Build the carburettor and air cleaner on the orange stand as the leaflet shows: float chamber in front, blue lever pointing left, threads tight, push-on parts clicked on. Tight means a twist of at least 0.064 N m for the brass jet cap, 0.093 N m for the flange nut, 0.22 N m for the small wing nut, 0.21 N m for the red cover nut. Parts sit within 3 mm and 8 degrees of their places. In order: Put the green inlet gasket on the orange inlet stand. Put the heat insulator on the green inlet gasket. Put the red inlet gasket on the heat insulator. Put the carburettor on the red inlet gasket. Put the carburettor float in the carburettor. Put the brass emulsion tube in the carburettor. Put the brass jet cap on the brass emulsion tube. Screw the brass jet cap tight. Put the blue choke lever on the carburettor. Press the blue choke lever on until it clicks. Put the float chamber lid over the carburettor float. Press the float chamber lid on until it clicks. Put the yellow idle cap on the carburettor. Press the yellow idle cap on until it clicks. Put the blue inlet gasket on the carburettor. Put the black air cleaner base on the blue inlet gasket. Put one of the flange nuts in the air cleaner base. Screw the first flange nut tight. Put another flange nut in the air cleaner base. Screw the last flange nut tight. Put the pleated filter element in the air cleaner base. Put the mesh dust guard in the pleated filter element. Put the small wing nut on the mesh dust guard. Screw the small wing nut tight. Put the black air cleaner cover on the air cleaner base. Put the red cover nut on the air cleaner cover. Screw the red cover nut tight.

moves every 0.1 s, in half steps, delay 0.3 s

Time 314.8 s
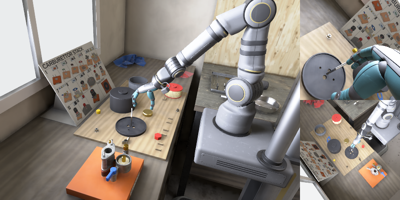C529 R509619446500600500405500531059t512504604i520575605m505576605e588516426

R522534612
R525558613e491532604
R522578601500500500500e476540604
R518586574e466540584
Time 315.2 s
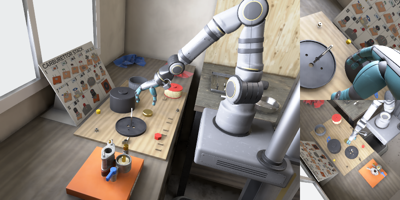C529 R512621459501600500405501531059t512504604i520575605m505576605e588517435

R514580546
R509560522
R504534509
hold
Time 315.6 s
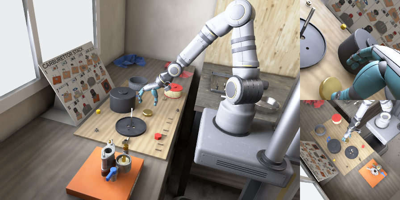C529 R515632474500600499405500531059t512504604i520575605m505576605e586522450

hold
hold
R500500500
hold
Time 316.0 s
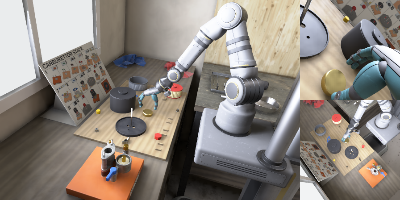C529 R516638476500600500405500531059t512504604i520575605m505576605e581526455

hold
R499498498
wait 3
R500502500
R500516500
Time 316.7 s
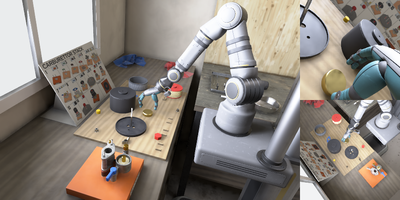C529 R516638476500600500405500531059t512504604i520575605m505576605e581525455

R500532500
R498540501
R499542503
R499532503
R501524502
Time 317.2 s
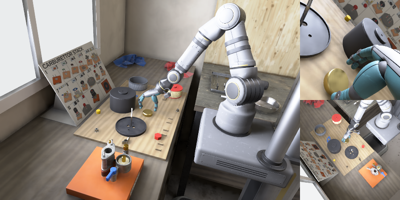C529 R516640476500600500405500531059t512504604i520575605m505576605e580526455

hold
hold
R500502500
Rt500503500i500498500m500497500
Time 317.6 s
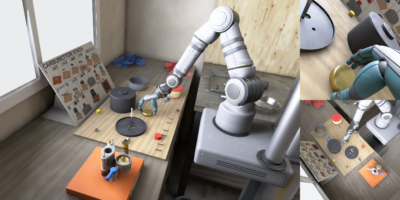C529 R516646476500600500405500531059t512504604i520575605m505576605e576529458

Rt500505500i500496500m500495500
Rt500505500i500496500m500495500
Rt500505500i500496500m500495500
Rt500505500i500495500m500495500
Ri500495500m500495500
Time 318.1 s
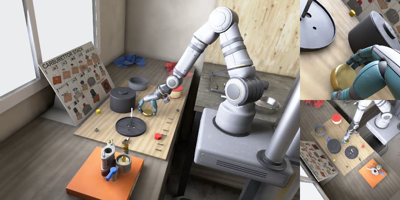C529 R516646476500600500405500531055t513506604i520573605m505573605e576530459

Rt500499500i500495500m500499500
Rt500502500i500499500m500499500
Rt501508499i500498499m500497499
Rt501515499i499496500m500494499
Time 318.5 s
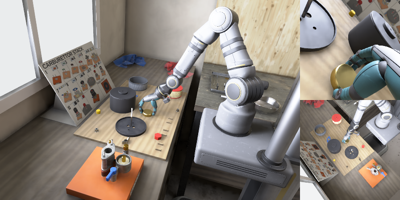C529 R516646476500600500405500531046t513510604i520568605m505569605e576530459

Rt501515498i499494499
Rt501515498i499493499m500492498
Ri500492499
Rt500514498
